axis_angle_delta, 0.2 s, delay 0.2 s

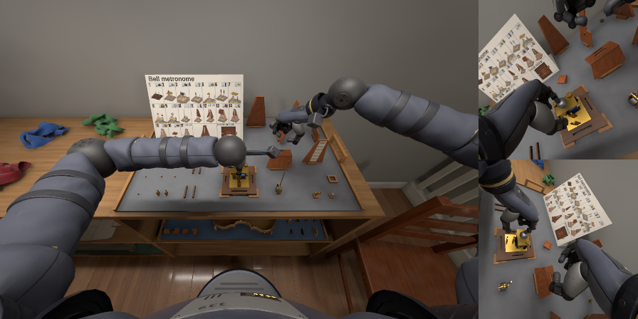R 535 -148 1026, 0 0 -100, 64 77 0, 11, tips 17 29 106, 17 66 108, 6 43 74, -10 40 66, -21 39 59. L 481 1 944, 0 -3 -100, -100 -1 0, 22, tips 15 -21 125, 15 -72 126, 6 -44 72, -10 -42 64, -21 -39 58. Base. Head 0 50. Camera 127 0 1410, 64 0 -77, 0 -100 0

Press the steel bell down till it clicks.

right position: 0.0 0.0 0.0; gripper: 1.1; thumb: 0.0 0.0 0.0; index: 0.0 0.0 0.0; middle: 0.0 0.0 0.0; ring: 0.0 0.0 0.0; little: 0.0 0.0 -0.1
left position: -0.1 0.0 -2.0; rotation: 0.57 0.81 -0.14 0.2; gripper: 2.2; thumb: 0.0 -0.1 0.0; index: 0.0 0.1 0.0; middle: 0.0 0.0 0.2; ring: 0.0 0.1 0.1; little: 0.0 0.0 0.2
head: 0.1 -0.1
